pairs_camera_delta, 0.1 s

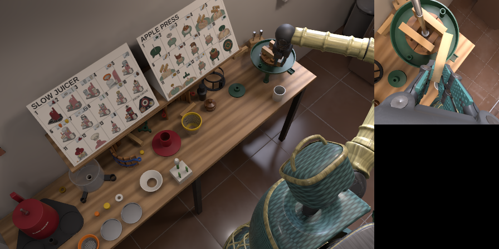R 461 -320 1714, 16 31 94, 87 40 -28, 19. Base. Camera 2323, -5 -50 -87

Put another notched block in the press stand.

position x=-8 y=-32 z=+25 rotation rx=+0.7 ry=+6.5 rz=+10.7 grip=-12 | base forward=+0 left=+0 turn_left=+0.0
